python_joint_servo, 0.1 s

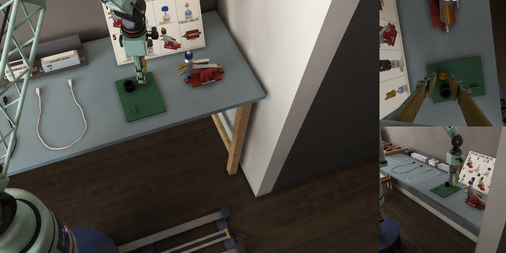R joints -45 42 105 0 33 61, 572 539 79, 0 0 -100, -29 -96 0, 45. Torso joints 156. Base. Camera 467 -473 1210, 16 52 -84, 95 -31 -1
arm.servo_j([-0.782, 0.735, 1.827, 0.002, 0.580, 1.073])
arm.gripper.move(0.045)
torso.move(0.156)
base.move(0.000, 0.000, 0.000)

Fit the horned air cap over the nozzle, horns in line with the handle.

arm.servo_j([-0.782, 0.743, 1.828, 0.002, 0.572, 1.073])
